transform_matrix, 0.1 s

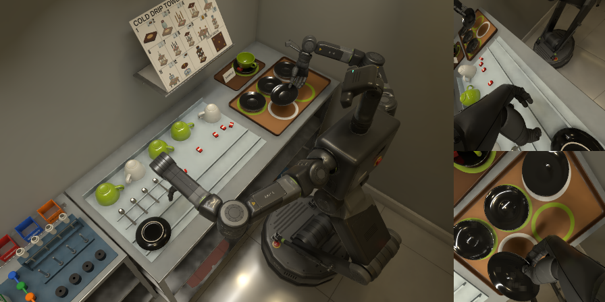R 490 -235 125, -25 80 -55, 17 -52 -84, 0, tips 16 41 124, 20 56 125, 4 53 125, -11 47 120, -28 51 109. L 368 576 139, -1 40 -92, -1 92 40, 52, tips 15 -13 124, 24 -80 125, 6 -80 126, -10 -40 66, -21 -39 59. Base. Camera -204 837 1284, 43 -39 -81, -67 -74 0
right matrix: 0.952 0.174 -0.251 0.490 0.305 -0.518 0.799 -0.235 0.009 -0.837 -0.547 0.125; gripper: 0.000; thumb: 0.016 0.041 0.124; index: 0.020 0.056 0.125; middle: 0.004 0.053 0.125; ring: -0.011 0.047 0.120; little: -0.028 0.051 0.109
left matrix: -1.000 -0.014 -0.008 0.368 -0.016 0.917 0.399 0.576 0.001 0.399 -0.917 0.139; gripper: 0.052; thumb: 0.015 -0.013 0.124; index: 0.024 -0.080 0.125; middle: 0.006 -0.080 0.126; ring: -0.010 -0.040 0.066; little: -0.021 -0.039 0.059
base: 0.000 0.000 0.000

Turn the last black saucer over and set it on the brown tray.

right matrix: 0.950 0.185 -0.253 0.492 0.314 -0.553 0.772 -0.244 0.003 -0.812 -0.583 0.122; thumb: 0.016 0.071 0.108; index: 0.020 0.035 0.115; middle: 0.005 0.045 0.122; ring: -0.011 0.046 0.119
left matrix: -1.000 -0.016 -0.005 0.363 -0.016 0.899 0.438 0.626 -0.002 0.438 -0.899 0.111; thumb: 0.015 -0.014 0.124; little: -0.021 -0.039 0.058
